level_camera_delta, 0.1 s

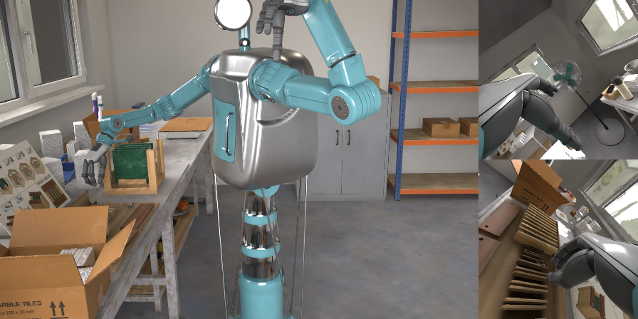R -529 516 1582, -5 99 -10, -47 -11 -88, 17, tips 15 31 124, 24 63 125, 6 63 125. L 61 35 960, -25 86 -45, 29 51 81, 96, tips 15 12 123, 21 -106 124, 4 -106 125. Base. Camera 666, -1 27 96, 100 3 0

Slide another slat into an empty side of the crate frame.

R509523440493479504500t500501500i500500500m500500500 L500500500t500500500 B500500500
